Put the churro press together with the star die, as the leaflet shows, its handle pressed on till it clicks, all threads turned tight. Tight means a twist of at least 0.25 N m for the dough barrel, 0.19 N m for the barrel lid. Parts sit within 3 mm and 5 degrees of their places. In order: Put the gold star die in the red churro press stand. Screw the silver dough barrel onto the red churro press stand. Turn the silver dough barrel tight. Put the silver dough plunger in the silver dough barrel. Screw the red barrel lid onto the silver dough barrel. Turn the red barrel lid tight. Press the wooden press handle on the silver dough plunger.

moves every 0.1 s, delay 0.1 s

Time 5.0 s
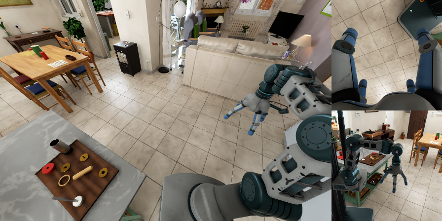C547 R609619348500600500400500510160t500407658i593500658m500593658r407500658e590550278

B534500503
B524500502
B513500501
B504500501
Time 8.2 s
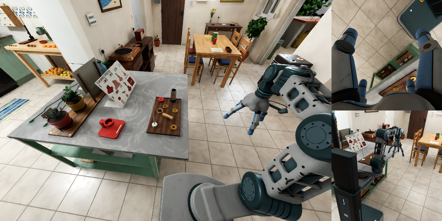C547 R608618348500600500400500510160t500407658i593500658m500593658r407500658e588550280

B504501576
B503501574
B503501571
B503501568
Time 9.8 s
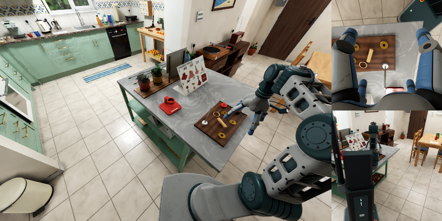C547 R608618348500600500400500510160t500407658i593500658m500593658r407500658e590550278

hold
R501500500
hold
hold
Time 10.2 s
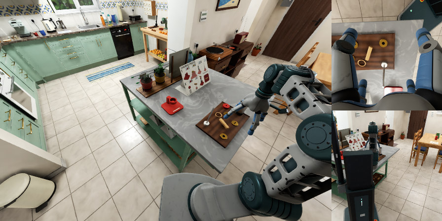C547 R608619348500600500400500510160t500407658i593500658m500593658r407500658e590550278

hold
hold
B504500500
B517500501
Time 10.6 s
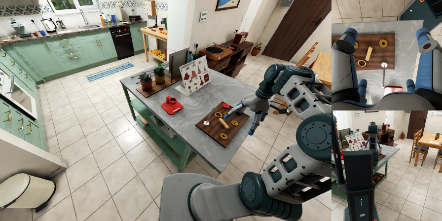C547 R609618348500600500400500510160t500407658i593500658m500593658r407500658e590550278

B532500500
B543499494
B547499492
B543499494
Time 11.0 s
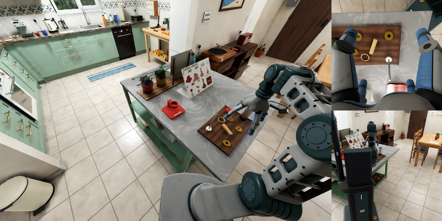C547 R609619348500600500400500510160t500407658i593500658m500593658r407500658e589550275

B532499495
B516499495
hold
hold
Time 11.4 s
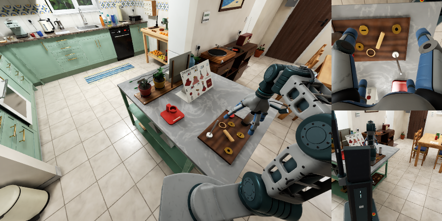C547 R609619348500600500400500510160t500407658i593500658m500593658r407500658e589550278

hold
hold
hold
hold
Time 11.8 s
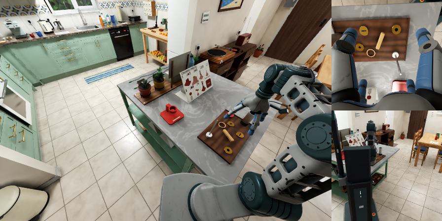C547 R609619348500600500400500510160t500407658i593500658m500593658r407500658e590550278

hold
hold
hold
R502500503t500509500i491500500m500491500r509500500 B500500500
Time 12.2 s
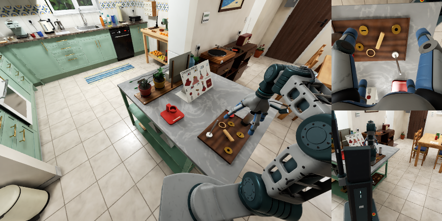C547 R609618348500600500400500510160t500407658i593500658m500593658r407500658e590550278

R506502508t500512500i488500500m500488500r512500500
R512511517500502500500t500511500i489500500m500489500r511500500
R518521524500504500500t500511499i490500499m500490499r510500499
R523527530500507500500t500511500i489500500m500489500r511500500
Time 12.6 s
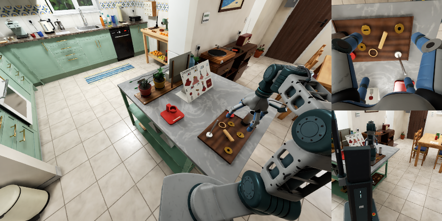C547 R613623354500600500401500512139t500422658i580500658m500580658r420500658e592552286

R525528532500510500500t500511500i489500500m500489500r511500500
R524534532501513499500t500512500i489500500m500489500r511500500
R521541530501514499500t500511500i489500500m500489500r511500500
R518546529501515499500t500511500i489500500m500489500r511500500
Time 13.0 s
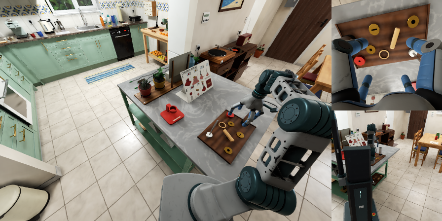C547 R622635366499600499404500527114t500435658i568500658m500568658r432500658e596557298

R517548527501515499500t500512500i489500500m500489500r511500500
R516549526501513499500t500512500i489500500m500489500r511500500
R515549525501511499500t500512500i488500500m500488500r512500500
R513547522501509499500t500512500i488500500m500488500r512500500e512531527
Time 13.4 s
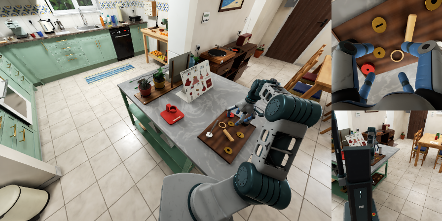C547 R630658378500600499412500547082t500452658i553500658m500553658r447500658e603569316

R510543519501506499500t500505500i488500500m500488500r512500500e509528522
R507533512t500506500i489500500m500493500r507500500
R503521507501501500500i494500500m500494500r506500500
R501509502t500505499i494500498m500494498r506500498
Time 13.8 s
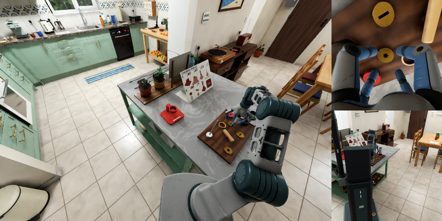C547 R633672384500600499414500552062t500460658i540500658m500542658r458500658e606579323

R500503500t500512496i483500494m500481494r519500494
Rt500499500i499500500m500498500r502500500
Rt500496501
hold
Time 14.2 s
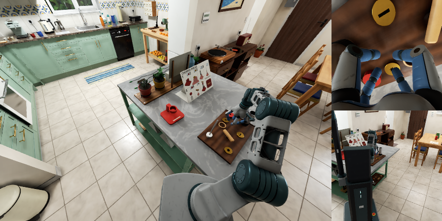C547 R633673384500600500414500552049t500465656i533500656m500533656r467500656e606579324

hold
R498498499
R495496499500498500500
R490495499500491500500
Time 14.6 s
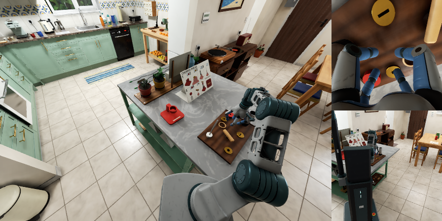C547 R632672384500600500414500552057t500461657i538500657m500538657r462500657e606579323

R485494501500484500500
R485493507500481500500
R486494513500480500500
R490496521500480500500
